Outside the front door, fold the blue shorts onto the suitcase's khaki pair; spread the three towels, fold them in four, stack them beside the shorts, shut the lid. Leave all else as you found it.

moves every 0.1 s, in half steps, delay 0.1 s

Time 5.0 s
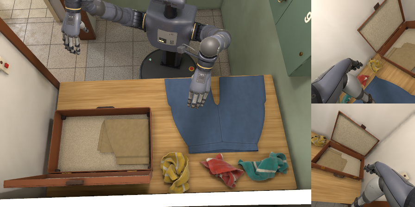C570 R418723404500600500475500403096t515488623i521606624m504606625r487607622l472604602e424742468 L540737348500600500525500597096t515512623i521394624m504394625r487393622l472396602e578743420

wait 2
Le510498500
Re482500502 Le518494498
R500502500e474500502 Le527490496
Re471500504 L500502500e529488496
Re469498506 Le532486495
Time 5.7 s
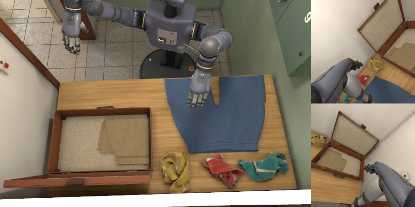C570 R418723404500600500475500403096t515488623i521606624m504606625r487607622l472604602e421742468 L540737348500600500525500597096t515512623i521394624m504394625r487393622l472396602e581741419

Re468496505 Le535484495
Re465496505 Le535480495
Re465494505 Le535478495
Re465492505 Le535476495
Re466490508 Le535476495
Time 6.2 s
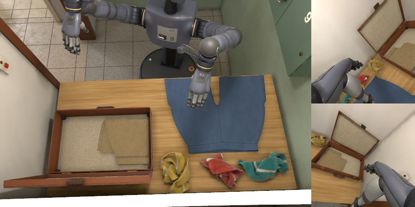C570 R418723404500600500475500403096t515488623i521606624m504606625r487607622l472604602e412740469 L540737348500600500525500597096t515512623i521394624m504394625r487393622l472396602e590737418

Re468490508 Le532474495
Re471490507 Le529476496
Re473490508 Le527476496
Re474488509 Le525476495
Re476488508 Le525476495
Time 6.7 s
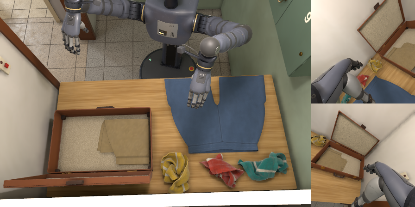C570 R418723404500600500475500403096t515488623i521606624m504606625r487607622l472604602e404738471 L540737348500600500525500597096t515512623i521394624m504394625r487393622l472396602e599730417

Re477486509 Le524474497
Re479486510 Le521474497
Re480486508 Le519476496
Re482486509 Le519476496
Re483484510 Le517474497
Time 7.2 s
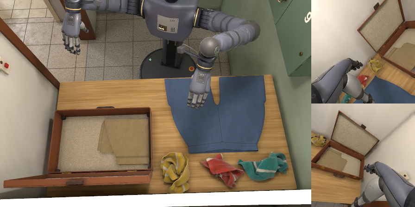C570 R418723404500600500475500403096t515488623i521606624m504606625r487607622l472604602e397734474 L540737348500600500525500597096t515512623i521394624m504394625r487393622l472396602e605723416

Re486484510 L500498500e514478497
Re488488507 Le511482498
R500498500e492490504 Le508486498
Re495492504 Le506488499
R500498500
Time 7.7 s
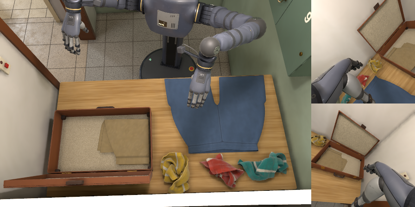C570 R418723404500600500475500403096t515488623i521606624m504606625r487607622l472604602e394730476 L540737348500600500526500597096t515512623i521394624m504394625r487393622l472396602e608718415

Re497496501 Le503496499
hold
hold
hold
hold
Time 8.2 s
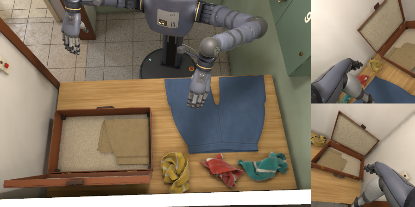C570 R418723404500600500475500403096t515488623i521606624m504606625r487607622l472604602e393730476 L540737348500600500525500597096t515512623i521394624m504394625r487393622l472396602e609716415

hold
R503500499499500497500
R509502497499498494500
R514506493498494492500
R522508488497492486500
R531510487497492479500
